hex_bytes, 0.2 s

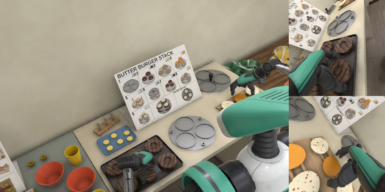R 401 992 1128, 1 100 0, -88 1 47, 80, tips 15 -1 124, 24 94 126, 6 94 125, -10 40 66, -22 39 60. L -97 1015 711, 0 100 0, -38 0 -93, 79, tips 15 0 124, 24 -93 125, 7 -94 125, -10 -40 67, -21 -39 60. Base. Camera 1038, -7 64 76, 99 11 0

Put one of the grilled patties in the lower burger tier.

8008008008008008002A680080080080080080080080080080080080080080080080080080080080080056E7FD7C98087F481880A7F18287FF7FF8047DE7FF8007EC800800800
